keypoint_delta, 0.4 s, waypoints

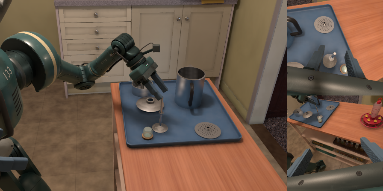R -241 394 435, 66 53 54, 66 -7 -74, 110. L 80 548 903, 65 72 -26, -38 0 -93, 46. Camera 705, 2 53 85, 100 -4 0

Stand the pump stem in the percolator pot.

R500500500 L504524498501500499501501499
